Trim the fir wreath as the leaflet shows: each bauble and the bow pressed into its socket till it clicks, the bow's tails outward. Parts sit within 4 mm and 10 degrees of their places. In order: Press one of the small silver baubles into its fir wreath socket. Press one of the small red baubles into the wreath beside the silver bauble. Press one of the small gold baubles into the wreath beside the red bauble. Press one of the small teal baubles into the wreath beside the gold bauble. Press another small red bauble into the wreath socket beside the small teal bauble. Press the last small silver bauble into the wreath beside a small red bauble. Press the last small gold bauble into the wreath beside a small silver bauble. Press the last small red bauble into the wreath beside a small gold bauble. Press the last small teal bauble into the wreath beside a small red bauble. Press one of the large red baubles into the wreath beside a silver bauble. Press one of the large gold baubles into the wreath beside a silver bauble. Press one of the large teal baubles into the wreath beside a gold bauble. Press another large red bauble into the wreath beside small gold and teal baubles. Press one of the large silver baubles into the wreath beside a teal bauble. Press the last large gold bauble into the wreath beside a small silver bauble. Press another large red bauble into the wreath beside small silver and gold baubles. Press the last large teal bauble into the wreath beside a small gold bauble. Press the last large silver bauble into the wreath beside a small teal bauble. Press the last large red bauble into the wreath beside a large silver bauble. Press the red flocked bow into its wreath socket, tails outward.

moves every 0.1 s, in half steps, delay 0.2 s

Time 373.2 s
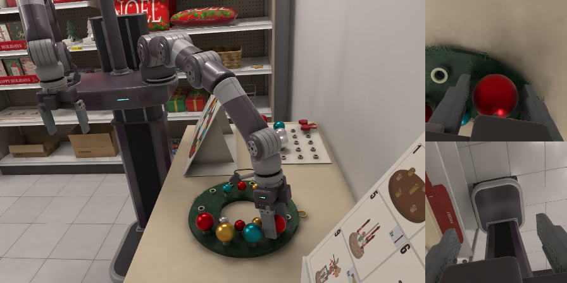C528 R384594455500600499400500507094e364487498 L529647398512598483448491415057e488556458

hold
L499496503
hold
hold
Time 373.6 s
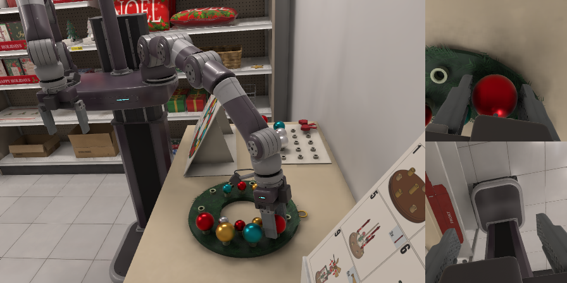C528 R384594455500600499400500507094e364486498 L529646398512598483448491415057e488556458

hold
hold
L498496505
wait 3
L499480503
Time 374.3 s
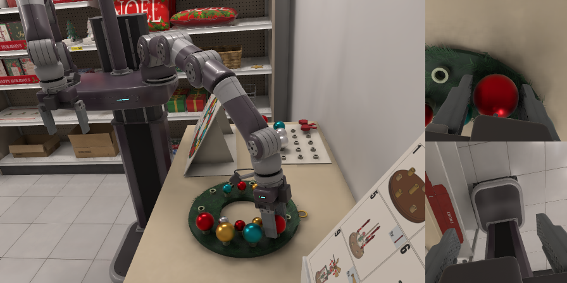C528 R384594455500600499400500507094e364486498 L529646398512598483448491415057e488555458

L500460506
L503442523498494501500
L504436543499486503500
L513438570501478502500
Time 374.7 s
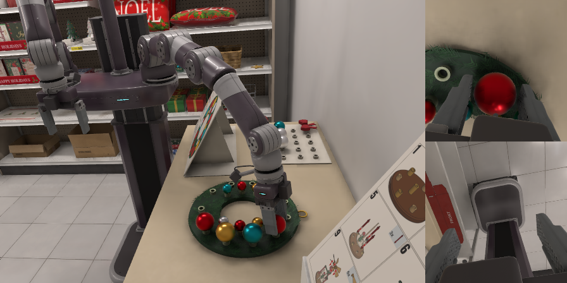C528 R384594455500600499400500507094e364486498 L529640400512598482449491414057e489547459

L517450592501472504500
L520464606500468504500
L522476610500466504504
L523486612501464504500
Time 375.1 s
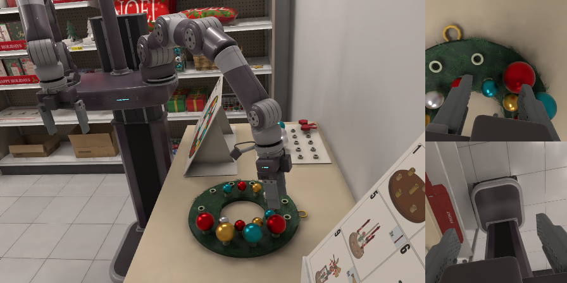C528 R384594455500600499400500507094e364486498 L532630414513598484463489408057e491529467

L521490612502464506500
L521494612501464504500
L523498612501464504500
L523500613501464504500
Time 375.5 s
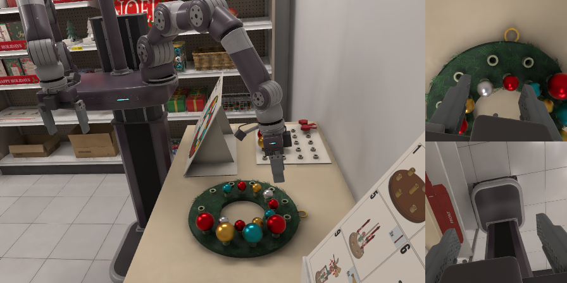C528 R384594455500600499400500507094e364487498 L538628439514598487491488401061e495520478

L523498612501466504500
L521498614501464502500
L523498612501464502500
L521500612501464502500
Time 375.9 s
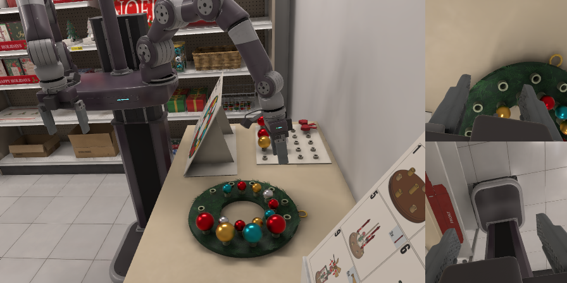C528 R384594455500600499400500507094e364487498 L543628459514598490513488402061e499515490

L523500612501464502500
L523502612501464504500
L523504612501464504500
Re500502500 L523508612501464502500e527502558
